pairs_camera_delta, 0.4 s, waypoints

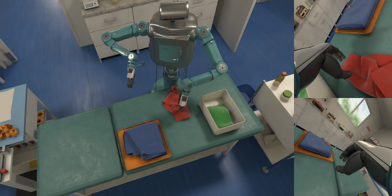R -124 -104 1616, -2 82 57, -22 56 -80, 26, tips 15 27 124, 21 67 126, 4 68 125. L 285 63 1642, 8 39 92, 20 -91 37, 50, tips 15 -14 124, 21 -79 126, 4 -79 126. Base. Camera 2253, -7 -54 -84

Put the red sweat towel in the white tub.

R: position x=+0 y=+0 z=+0 grip=-1 thumb thumb_x=+0 thumb_y=+0 thumb_z=+0 index index_x=+0 index_y=-1 index_z=+0 middle middle_x=+0 middle_y=+0 middle_z=+0 | L: position x=+19 y=+88 z=+32 rotation rx=+6.6 ry=-9.2 rz=-17.0 thumb thumb_x=+0 thumb_y=+0 thumb_z=+0 index index_x=+0 index_y=+0 index_z=+0 middle middle_x=+0 middle_y=+0 middle_z=+0 | base forward=+0 left=+0 turn_left=+0.0
